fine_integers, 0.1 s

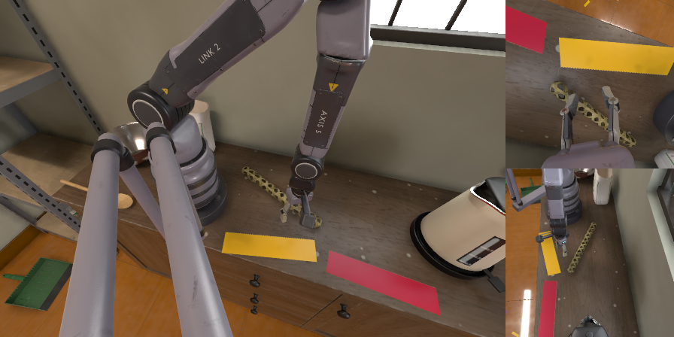R 222 -209 84, 0 0 -100, -99 16 0, 41. Camera 12 -427 566, 27 62 -73, 92 -40 0
22212,-20899,8399,-20347,23925,-30,4107

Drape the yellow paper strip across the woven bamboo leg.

21605,-23882,8106,-18405,25452,-11,3836
